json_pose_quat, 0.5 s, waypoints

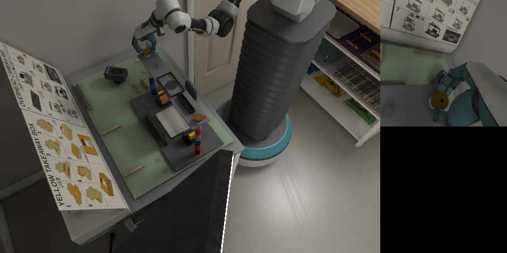R 583 -311 1110, 0 1 -100, 64 -77 -1, 30, tips 16 24 125, 24 69 125, 7 70 125, -10 42 56, -22 42 50. Base. Camera 1110 427 1948, -38 -36 -85, -68 74 -1
{"arm": {"position": [0.583, -0.311, 1.110], "rotation": [0.003, -0.940, -0.342, 0.001], "gripper": 0.030, "thumb": [0.016, 0.024, 0.125], "index": [0.024, 0.069, 0.125], "middle": [0.007, 0.070, 0.125], "ring": [-0.010, 0.042, 0.056], "little": [-0.022, 0.042, 0.050]}, "base": [0.000, 0.000, 0.000]}

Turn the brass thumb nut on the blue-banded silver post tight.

{"arm": {"position": [0.583, -0.311, 1.109], "rotation": [0.003, -0.609, -0.793, -0.002], "gripper": 0.032, "thumb": [0.015, 0.024, 0.125], "index": [0.024, 0.071, 0.125], "ring": [-0.010, 0.041, 0.064], "little": [-0.021, 0.039, 0.059]}}
